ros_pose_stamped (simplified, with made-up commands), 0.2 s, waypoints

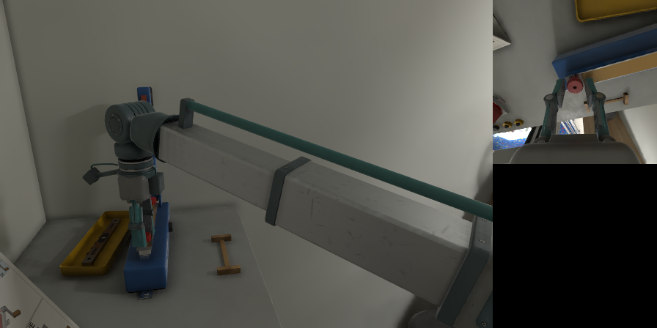R 650 -593 111, 0 0 -100, -25 -97 0, 35. Base. Camera 556 68 458, -17 -94 -30, -98 18 -1
pose: {position: {x: 0.6498, y: -0.5926, z: 0.1113}, orientation: {x: -0.992, y: 0.127, z: -0.001, w: 0.000}}
gripper: {position: 0.0355}
base: {forward: 0.0000, left: 0.0000, turn_left: 0.000}

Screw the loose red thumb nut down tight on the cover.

pose: {position: {x: 0.6501, y: -0.5926, z: 0.1114}, orientation: {x: -0.987, y: -0.160, z: -0.001, w: 0.000}}
base: {forward: -0.0002, left: 0.0000, turn_left: 0.000}
